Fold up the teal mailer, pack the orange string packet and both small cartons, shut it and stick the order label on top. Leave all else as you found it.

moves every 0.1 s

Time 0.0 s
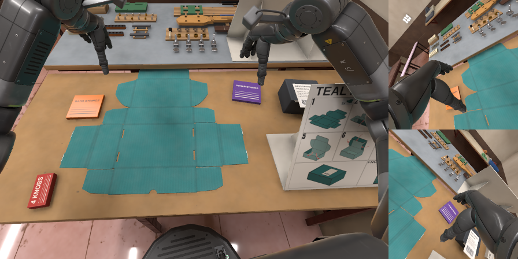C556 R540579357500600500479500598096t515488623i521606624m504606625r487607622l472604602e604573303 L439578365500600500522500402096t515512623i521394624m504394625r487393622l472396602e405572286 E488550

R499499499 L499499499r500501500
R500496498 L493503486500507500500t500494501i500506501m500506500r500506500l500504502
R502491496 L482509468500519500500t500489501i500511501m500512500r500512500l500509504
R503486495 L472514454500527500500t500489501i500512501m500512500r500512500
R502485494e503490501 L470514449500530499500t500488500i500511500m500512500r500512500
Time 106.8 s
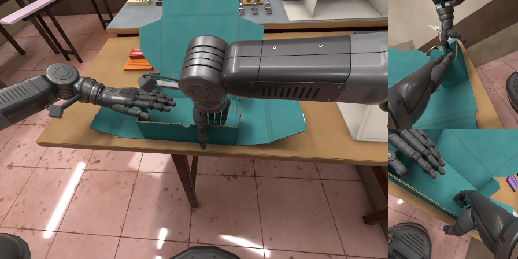C554 R497594316496595470513530594077t515509624i522603623m504599625r488592621l472587609e570532279 L455602331541589483409541497030t557396574i527356597m504346602r482355598l460377585e373556279 E521541

R504445493506498500500i500490503m499493501r500493501 Lt498501503
R512448491508493500500i499483503m500487500 Lt499502503
R523462492508485501500i499484501m500488499r500497500
R534477495507478502500m500493499 Lt500501502
R538486497507476503500e550507477 Lt499501502
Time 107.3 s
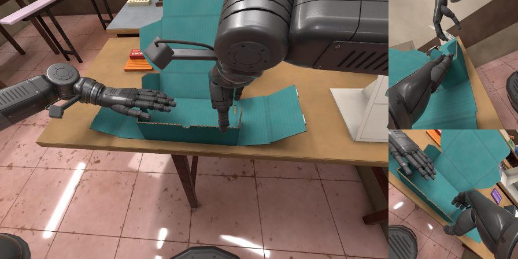C554 R508574314499599483489517598061t515509624i521585625m504586625r488586622l472587609e583524272 L455602332541590483409541497030t556396574i527356597m504346602r482355598l460377585e373556279 E521541

R539489497507475503500i500499500e549510474
R538490497507476502500e545513473 Lt500501502
R538490497507476502500e541516472 Lt500501502
R539490497506475502500e540520470 Lt501502502
R540490497507475503500e535519469
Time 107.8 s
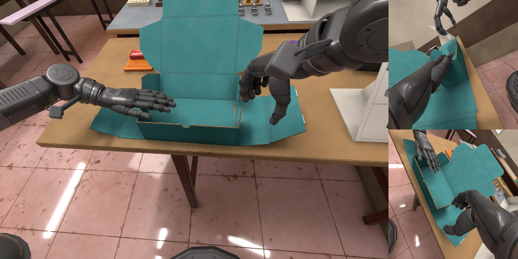C554 R526570314500600495452505588061t515509624i521585625m504585625r488586622l472587609e606531258 L455602332541590483409541497029t554396574i527356597m504346602r482355598l460377585e372556279 E521541

R543493498507476503500 Lt502502502
R547496502508477505500
R554503507509480507500
R560509512510483509500 Lt500501503
R562514515510485510500
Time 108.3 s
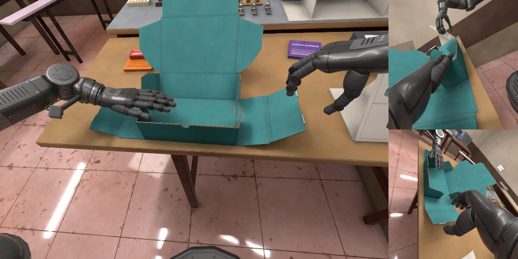C554 R554570318487599510423484561061t515509624i521585625m504585625r488586622l472587609e621546240 L455602332541590483409541497030t556396575i527356597m504346602r482355598l460377585e372556279 E521541

R551513514508489509500 Lt500501502
R527507507 Lt501502502
R507501502502498501500
hold
R499500499 Lt501502502
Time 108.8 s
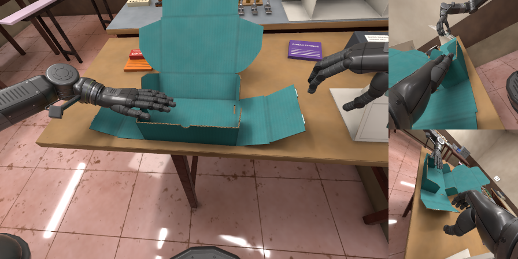C554 R564573321480597514420475554061t515509624i521585625m504585625r488586622l472587609e624554235 L455602332541590483409541497030t556396574i527356597m504346602r482355598l460377585e372556279 E521541

Lt500501502
hold
R486499502498496497500e494493514 L500503500502500501500
R464499507496489493500e483488534 L501503502504500500500
R448499511495485490500e472486549 L501502504505500500500
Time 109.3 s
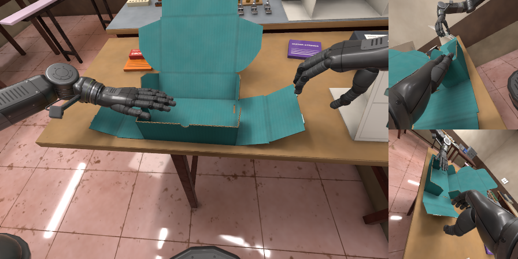C554 R555573323485598509413482547061t515509624i521585625m504585625r488586622l472587609e621551242 L455602333541590485409541498030t556396574i527356597m504346602r482355598l460377585e372556279 E521541

R444500511495484490500e465486552 L501502505506500500500
R446502509495484491500e463488546 L501501505506500500500
R448503507497485493500e462491541 L501501505505499500500t498501503
R449505505498486494500e462494536 L501501505505499500500t497500503
R450507503499487495500e462496532 L501501505505500500500t496500503
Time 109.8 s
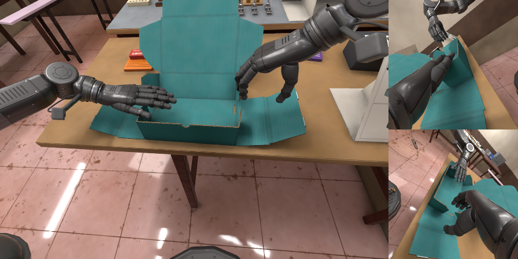C554 R528575326498600500403498522061t515509624i521585625m504585625r488586622l472587609e602546264 L456601335542590493409542501031t558397575i527356597m504346602r482355598l460377585e372556279 E521541

R459513502500490496500 L501501506505500500500
R472523501500493498500 L502501506505499500500t495500502
R484532501 L502501506505499500500t496500503
R492536500 L502501505505500500500t498500502
R493528500 L502501504504500501500t498500502
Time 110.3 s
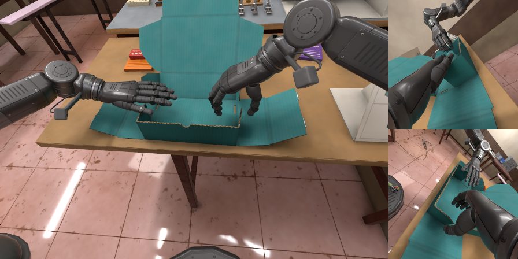C554 R516589327501600499401501514061t515509624i521585625m504585625r488586622l472587609e592551272 L456601338543590500410543504030t555396575i527356597m504346602r482355598l460377585e373556279 E521541

R488517500e493506504 L501502502t499501502
R484506501 Lt497501502
R485502502 L500502500501499500500t498501502
R486502501 Lt501501501
R486501501 Lt501501501
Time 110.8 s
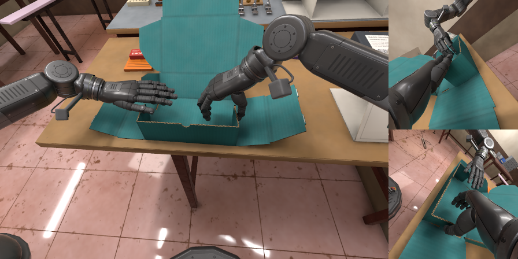C554 R509593328500600499401501514061t515508624i521585625m504585625r488586622l472587609e588553274 L456601339543590501410543504030t552396576i527356597m504346602r482355598l460377585e373556279 E521541

R490500500 Lt501500500
R495499499 Lt502500500
hold
Lt503501500
Lt502501500
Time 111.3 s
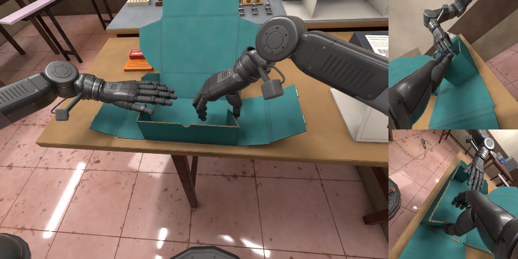C554 R506593328500600499401500514061t515508624i521585625m504585625r488586622l472587609e586553275 L456601339543590501410543504029t555396575i527356597m504346602r482355598l460377585e373556279 E521541

hold
R507498499 Lt503501500
R517496499 Lt503501500
R523490500
R523482503500499500500 Lt502502501
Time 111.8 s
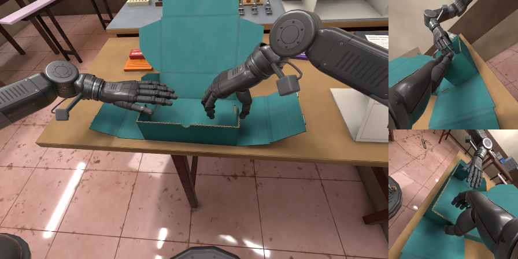C554 R512592328500600499401500514061t515509624i521585625m504585625r488586622l472587609e589553273 L456601339543590501410543504029t556396574i527356597m504346602r482355598l460377585e373556279 E521541

R519471509e501484500 Lt501501501
R514462514501500499500e495478502
R511465524506501499500e490479505
R510478534513502498500
R509495536514502498500 Lt501501501
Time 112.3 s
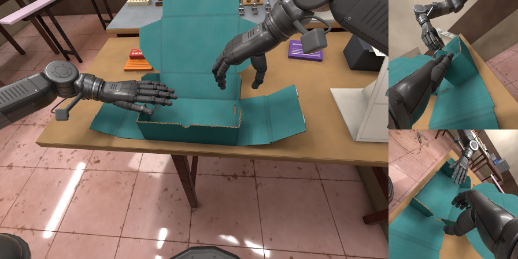C554 R520577342502599511401501515061t515509624i521585625m504585625r488586622l472587609e587544274 L456601339543590501410543504029t556396574i527356597m504346602r482355598l460377585e373556279 E521541

R507508529512502499500
R504519518508501499500
R503525507
R501520500
R501510498
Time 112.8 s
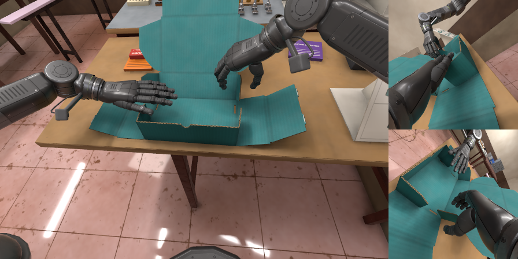C554 R521586348504598520401500516061t515509624i521585625m504585625r488586622l472587609e586549275 L456601339543590501410543504030t557396574i527356597m504346602r482355598l460377585e373556279 E521541

Lt500501501
hold
Lt500501502
hold
hold
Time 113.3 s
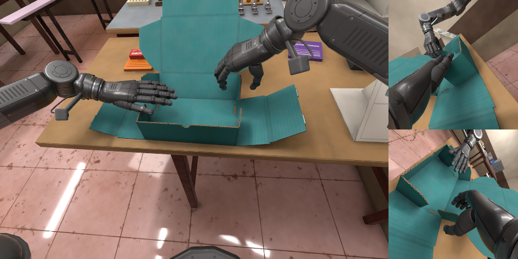C554 R521586348504598520401500517061t515509624i521585625m504585625r488586622l472587609e586550275 L456601339543590501410543504030t556396575i527356597m504346602r482355598l460377585e373556279 E521541

hold
R500499499 Lt501502501
hold
Lt501501501
R500498498 Lt503502501
Lt504502501
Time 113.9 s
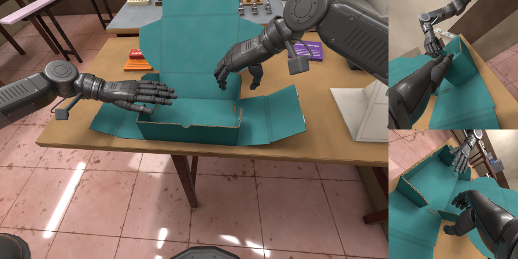C554 R521586348504598520401500517061t515509624i521585625m504585625r488586622l472587609e586550275 L456601339543590501410543504030t555396575i527356597m504346602r482355598l460377585e373556279 E521541

Rt500503500i500497500m500497500r500497500l500497500 Lt500501501
R501498499501501501500t500505500i500494500m500495500r500495500l500495500 Lt501501501
R502497499t500505500m500495500r500495500l500495500
Rt500505500i500495500m500495500r500495500l500495500
Rt500504500i500495500m500495500r500495500l500495500
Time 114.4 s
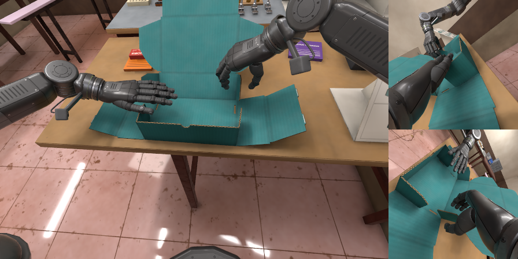C554 R521585348503598521402499518048t515515624i521578625m504579625r488579622l472580609e587550274 L456601339543590501410543504030t554396575i527356597m504346602r482355598l460377585e373556279 E521541

R499499496502500500500t500504500i500495500m500495500r500495500l500495500 Lt502501500
R499500493504500500500t500504500i500496500m500495500r500495500l500495500e508498496
R499502491506500499500t500504500i500496500m500495500r500495500l500495500 Lt503501500
R499502490507500499500t500504500i500496500m500495500r500495500l500495500 Lt504501501
R498503489507500499500t500504500i500496500m500495500r500495500l500495500 Lt502501501
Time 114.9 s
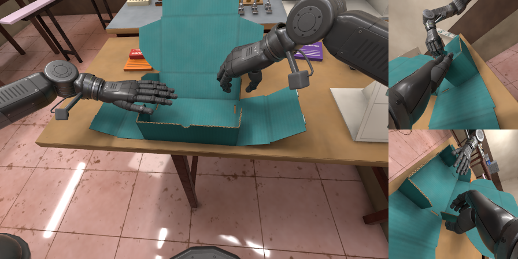C554 R521586345504596529402499517035t515521624i521571625m504571625r488571622l472572609e592549272 L456601339543590501410543504029t556396574i527356597m504346602r482355598l460377585e373556279 E521541

R498503490507500499500t500504500i500496500m500495500r500495500l500495500 Lt502501501
R498504490507500499500t500504500i500496500m500495500r500495500l500495500
R498505490507500499500t500504500i500496500m500495500r500495500l500495500
R499505490507500499500t500505500i500496500m500495500r500495500l500495500
R499505491508500499500t500505500i500496500m500495500r500495500l500495500
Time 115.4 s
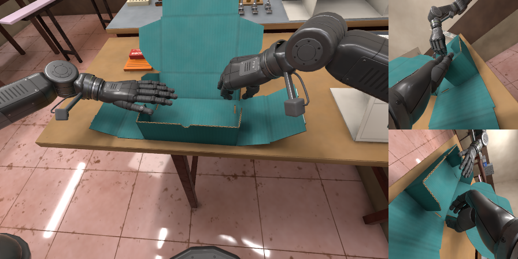C554 R520589341506591541402499517022t515527624i521565625m504563625r488563622l472564609e597551268 L456601339543590501410543504030t557396574i527356597m504346602r482355598l460377585e373556279 E521541

R500506491508500499500t500505500i500496500m500495500r500495500l500495500
R500506491507499499500t500505500i500496500m500495500r500495500l501494500 Lt500501502
R500505492506500500500t500505500i500496500m500495500r500495500l501494500
R499504494505500500500t500505500i500496500m500495500r500495500l500494500
R500503495504500499500t500505500i500496500m500495500r500495500l500495500 Lt501502501
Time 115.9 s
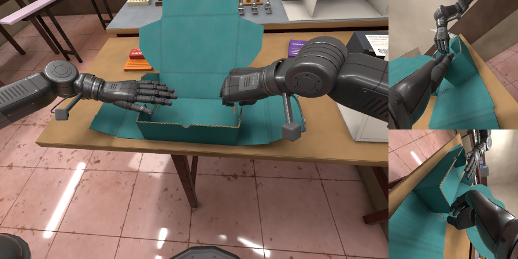C554 R519592338507586551401498517007t516534625i521558625m504555625r488555622l472555609e601553265 L456601339543590501410543504030t556396575i527356597m504346602r482355598l460377585e372556279 E521541

R500502497t499505500i500496500m500495500r500495500l500497500
R500501498501500500500t499505500i500495500 Lt500501501
Rt500505500i500495500 Lt503502501
Rt500505500i500495500 Lt504502501
Rt500505498i500498499m500498499
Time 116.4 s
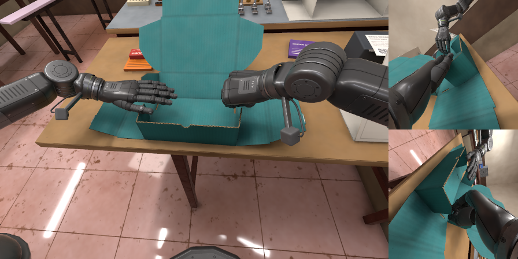C554 R519592338507585552401498517000t515541625i521552626m504551625r488551622l472553609e602554264 L456601339543590501410543503030t555397574i527356597m504346602r482355598l460377585e373556279 E521541

Rt501511496i500495498m500497499
Rt501508497i500497498m500499499r499501500l500502500
Rt501498499i500504500m500506500r499507500l500506500
Rt500488500i500511500m500514500r500514500l500512500 Lt502501501
Rt500484501i500512500r501511500l500513500
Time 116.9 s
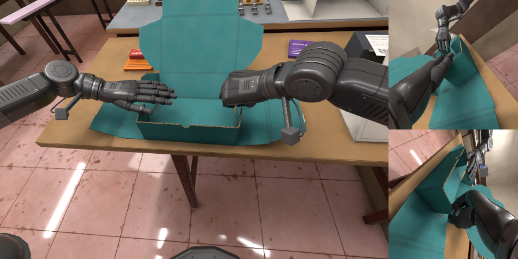C554 R519592338507585552401498517007t515537623i521559625m504559625r487561622l472561609e602554264 L456601339543590501410543503030t556397574i527356597m504346602r482355598l460377585e373556279 E521541

Ri500510500m500510500r500509500l500510500 Lt501501501
Lt498500501
Lt497500501
Rr500501500 Lt499501501
hold
Lt502501501
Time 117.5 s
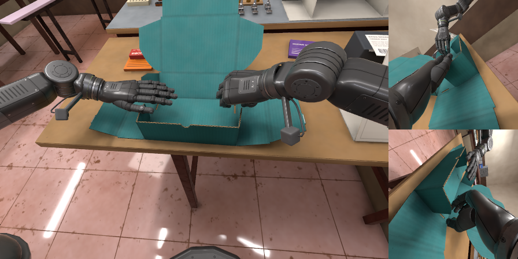C554 R519592338507585552401498517024t515527625i521567625m504566625r487567622l472569609e602554264 L456601339543590501410543504029t553396574i527356597m504346602r482355598l460377585e373556279 E521541

Lt504502501
Lt501501501
R502497501498500500500
R503492504494500501500
R504488508490500502500 Lt502501501
R504486512487500502500e486489511 Lt502501501
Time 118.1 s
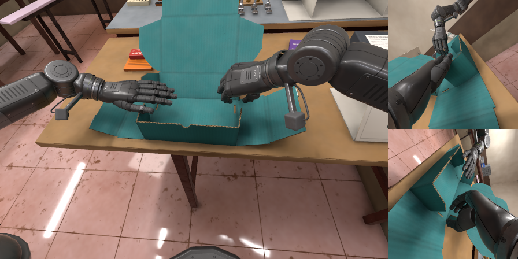C554 R520590340506590543402498517024t515527625i521567625m504566625r487567622l472569609e600552266 L456601339543590501410543504029t553396574i527356597m504346602r482355598l460377585e373556279 E521541

R503487515486500502500
R503488516487500502500 Lt500500501
R503492515488500502500
R503493514489500502500 Lt499500501
R502495509492500501500 Lt498500501
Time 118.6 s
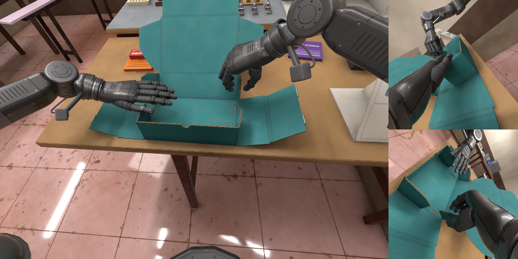C554 R521586347502598522401499517024t515527625i521567625m504566625r487567622l472569609e590549273 L456601339543590501410543504029t553395574i527356597m504346602r482355598l460377585e373556279 E521541

R501497504
hold
hold
Rt500504500i500498500m500498500r500497500l500497500
Rt500506500i500496500m500496500r500495500l500495500
Ri500496500r500495500l500495500
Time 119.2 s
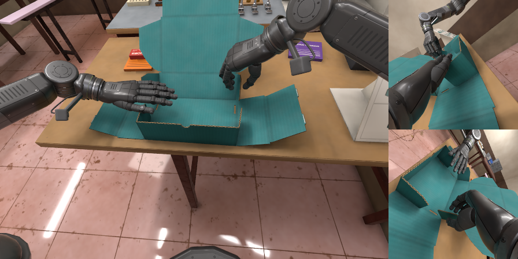C554 R521585348503598521402499517021t515529625i521566625m504565625r487566622l472567609e588549274 L456601339543590501410543504028t552395574i527356597m504346602r482355598l460377585e373556279 E521541

Rt500505500i500496500m500496500r500495500l500494500
Rt500505500i500496500m500496500r500495500l500494500
Rt500505500i500496500m500496500r500494500l500494500
Rt500505500i500496500m500496500r500494500l501494500
Rt500505500i500495500m500496500r500494500l501494500
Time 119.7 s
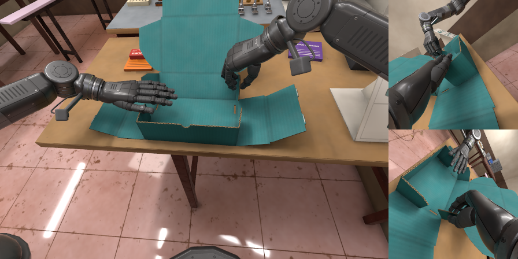C554 R521585348503598521402499517006t515537625i521559625m504558625r487556622l472557610e588549274 L456601339543590501410543504028t552395574i527356597m504346602r482355598l460377585e373556279 E521541

Rt500505500i500495500m500496500r500495500
Rt500500499i500495500m500496500r500499499
Rt500500499i500495500m500496500
Rt500506498i500499499m500500499r501497499l500499500
Rt501514496i499497498m500500499r501498499
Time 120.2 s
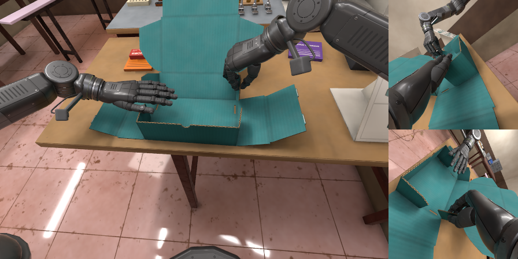C554 R521585348503598521401499517001t515537625i521552626m504553625r487554622l473552609e588549274 L456601339543590501410543504028t552395574i527356597m504346602r482355598l460377585e373556279 E521541

Rt502521493i499495497m500499499r501498499
Rt502520493i499492497m500496499r500496498
Rt502517494i499490496m501495498
hold
Rr501495498
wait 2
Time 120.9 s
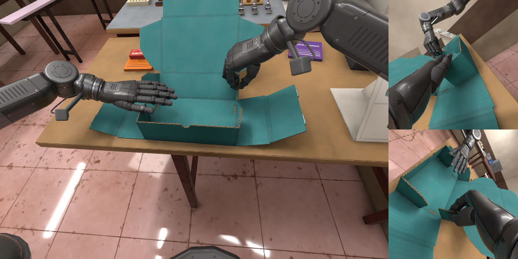C554 R521585348503598521401499517000t515541624i520554625m505555625r487555622l473552609e588549274 L456601339543590501410543504028t552395574i527356597m504346602r482355598l460377585e373556279 E521541

R500499497502500500500
R500500494504500500500
R500502492506501499500
R499503490507501499500
R498504489508500499500
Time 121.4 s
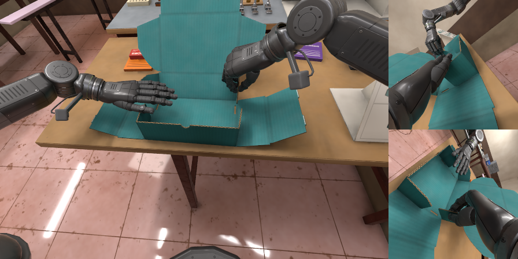C554 R521586345504595530402499517000t515541624i520554625m505555625r487554622l473552609e592549272 L456601339543590501410543504028t551395574i527356597m504346602r482355598l460377585e373556279 E521541

R498505488508500499500
R499506488508500499500e512499492
R499507488508500499500
R500508489508500499500
R499509489507500499500
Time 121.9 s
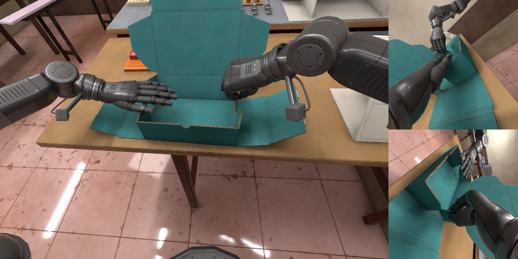C554 R520589341506590544401498517000t515541624i520554625m505554625r487554621l473552609e599550267 L456601339543590501410543504028t551395574i527356597m504346602r482355598l460377585e373556279 E521541

R499509491507501499500
R500509492507501499500
R500507493505500500500
R501506495503500500500
R501504497
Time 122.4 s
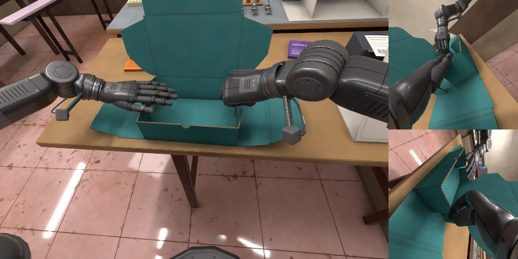C554 R519592338507584553401498517000t514541624i520554625m505554625r487554621l473552609e602552264 L456601339543590501410543504028t551395574i527356597m504346602r482355598l460377585e373556279 E521541

hold
hold
hold
R501502499500500500500 L500502497495501501500
R501502499501500500500 L500503495490502502500
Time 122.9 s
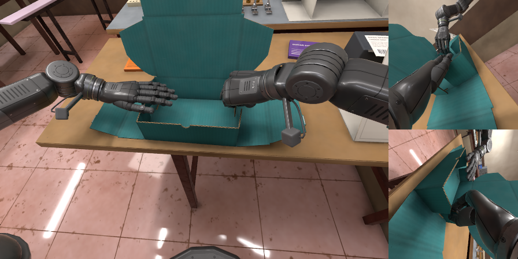C554 R519592338507584554401498516000t514541624i520554625m505554625r487554621l473552609e603552264 L456601339543590499410543503028t551395574i527356597m504346602r482355598l460377585e373557280 E521541

R501502498502501500500 L501503494489501502500
R501502498502501499500 L501502494491500502500
R501502498502500499500 L500502493492500502500
R501501498 L499502493492501502500
R501501499501500500500
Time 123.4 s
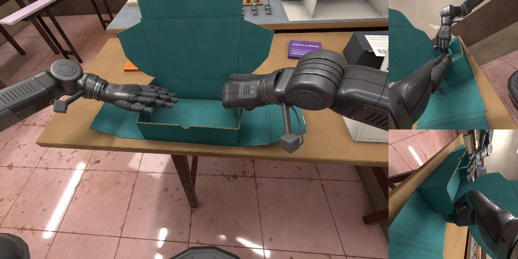C554 R519593337508582557401498516000t515541624i520554625m505554625r487554621l473552609e603553263 L456602335540590482409541497028t551395575i527356597m504346602r482355598l460377585e374558282 E521541

L500503497498500501500
Lt500500499
hold
L501503499
Lt501500501
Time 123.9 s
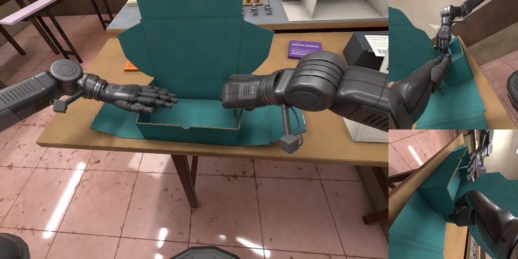C554 R519593337508581558401498516000t515541624i520554625m505554625r487553621l473552609e603553264 L456602335540590482409541497028t551395573i527356597m504346602r482355598l460377585e374559282 E521541

Rt502509497i500495498m500498499r500499499
Rt500501500i500499500m500499500r500499500 Lt499500501
Rt500499500i500501500m500501500r500501500l500501500 Lt499501501
R501499499t500499500i500502500m500502500r500502500l500502500 Lt500501501
Rt500499500i500502500m500503500r500503500l500503500
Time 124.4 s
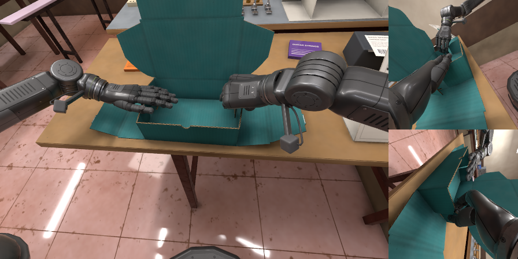C554 R519593337508582557401498516002t515539625i520556625m505556625r487555621l473553609e603553263 L456602335540590482409541497028t551395574i527356597m504346602r482355598l460377585e374559282 E521541

Rt500498500i500503500m500503500r500503500l500504500 Lt500501501
Rt500491499i500507500m500508500r500507500l500511500 Ll499501501
Rt500487499i500512500m500513500r500509500l500516500
R500499499t500483500i500516500m500517501r500514500l500516500
Rt500482500i500518500m500516501r500516500l499516500 Lt502501501
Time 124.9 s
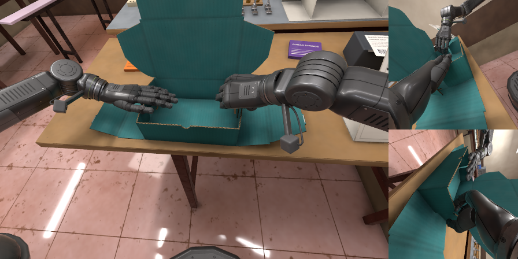C554 R519593337508582557401498516034t515523624i520571626m505573625r487569621l473572610e603553263 L456602335540590482409541497028t550395574i527356597m504346602r482355598l460377585e374558282 E521541

Rt500482500i501518500m499517500r500519500l500518500 Lt503501501
Rt500482500i501518500m499518500r501516501l501516499 Lt502500501l500500501
Rt500482500i500517500m500518500r500518500l501514497 Lt500500501
Rt501482500i500514500m500518500r500519500l500513495
Rt501483498i500516497m500517498r500519499l500512495 Ll501502503
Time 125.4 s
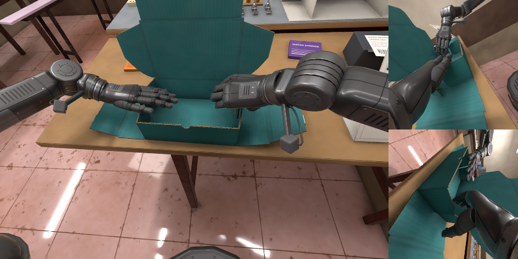C554 R519593337508582557401498516091t515494625i521599626m504601626r487599622l473597606e603553263 L456602335541590482409541497028t551395575i527356597m504346602r482355598l460377586e374558282 E521541

Rt500483494i500517494m500517494r500518496l499515491 Lt500501500l501503503
Rt500484493i500518491m500516492r500513494l499516489 Ll500503503
Rt501483490i500518488m500518488r500512492l498518486 Lt501501500l499499498
Rt500483488i500515488m500516488r500518486l497517484 Ll499497497
Rt499489490i500511490 Lt502501501
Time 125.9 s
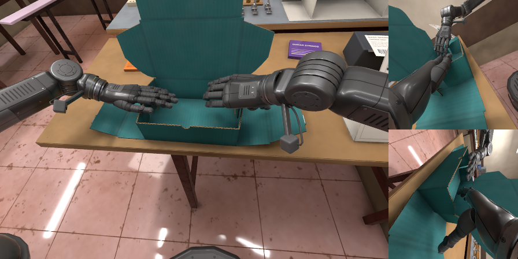C554 R519593337508582557401498516096t516467611i521626610m504628611r487625609l470621589e603553263 L456602335541590482409541497029t551395574i527356597m504346602r482355598l460377585e374558282 E521541

Rt499494493i500506495r500509493l499506493 Ll499499498
Rr500503497 Lt502501501l500501501
Lt501500501l500503503
Lt500500501l499499498
Lt498500501
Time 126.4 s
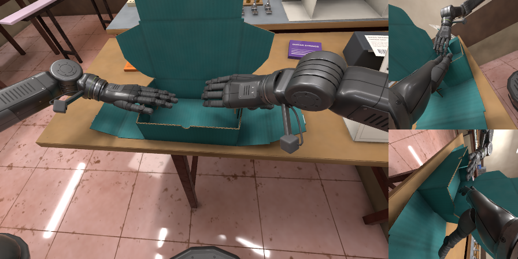C554 R519593337508582557401498516096t515464607i521630607m504630608r487631604l469625584e603553263 L456602335541590483409541497029t553395574i527356597m504346602r482355598l460379588e374558282 E521541

Ll499496494
R500492498 Lt498500501l499497495
R500477496 Lt500501501l499498495
R500464494e501478499 Ll499498495
R501459492500501500500e501474498 Ll499498495
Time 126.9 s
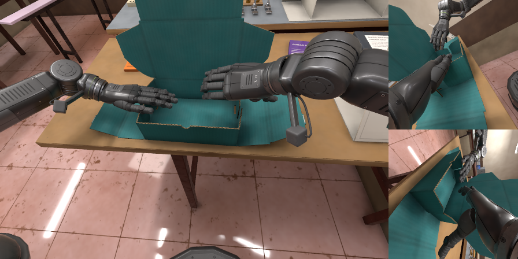C554 R519583336508582557401498516096t515464607i521630607m504630608r487631604l469625584e604548263 L456602335541590483409541497028t550395574i527356597m504346602r482355598l460377586e374558282 E521541

R505463489497503502500 Lt500500501l500499495
R513471484492507504500 Lt501500501l500498495
R521481479488511505500 Lt500500501l500499496
R527490476486514506500 Lt500501500l499499497
R530496474484516507500 Lt501501500
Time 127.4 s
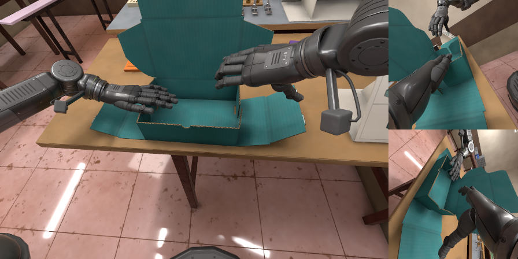C554 R528573326509591541406495534096t515464607i521630607m504630608r487631604l469625584e609541257 L456602335540590482409541497028t550395574i527356597m504346602r482355598l460375580e374559282 E521541

R530498474484516508500 Lt500501500
R530499474484516508500e518496476 Lt499500501l500500501
R530500475484515507500 Ll500501502
R530499475485515507500 Ll500501503
R531501474487514507500 Lt499500501
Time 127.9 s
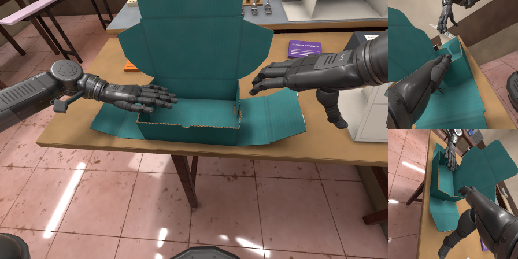C554 R543573312504599512420495560096t515464607i521630607m504630608r487631604l469625584e619540244 L456602335540590482409541497028t549394574i527356597m504346602r482355598l460375581e374559282 E521541

R532503474491513507500 Ll500501503
R532505475495512507500
R531507475498511507500
R531509475502509506500 Ll500501502
R531512475505508506500e514510444 Lt501500500l500501502
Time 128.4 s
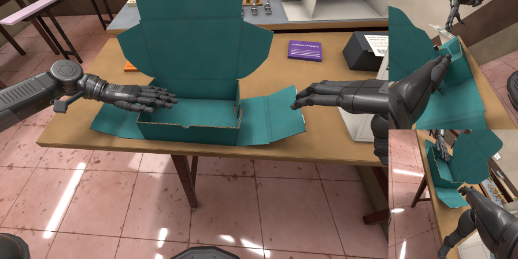C554 R559577299493599508434489574096t515464607i521630607m504630608r487631604l469625584e628546223 L456602335540590482409541497028t549394575i527356597m504346602r482355598l460376583e374559282 E521541

R530515476506508506500 Ll500502503
R526521479507507506500
R520528484507505505500 Lt502501500l500501501
R516534487507503505500 Lt503501500
R514537489507502505500
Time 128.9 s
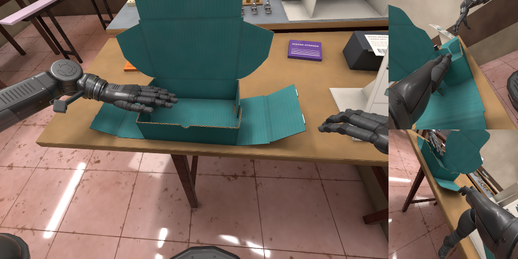C554 R570590291484596522443473578096t515464607i521630607m504630608r487631604l469625584e631551197 L456602335540590482409541497028t551394574i527356597m504346602r482355598l460377585e374559282 E521541

R511531492506502504500 Lt503502501l500501501
R506516496503501502500 Lt500501501
hold
Lt500501501
hold
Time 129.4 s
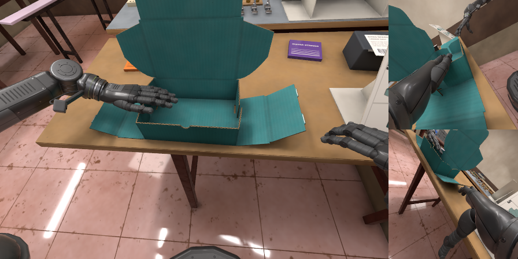C554 R572597289482595526445468577096t515464607i521630607m504630608r487631604l469625584e630553190 L456602335540590482409541497028t552395574i527356597m504346602r482355598l460378586e374559282 E521541

Lt500501501l500500499
hold
R499499500 Lt501501501
R498499500 Lt503501501l500501501
Lt502501502l500500501
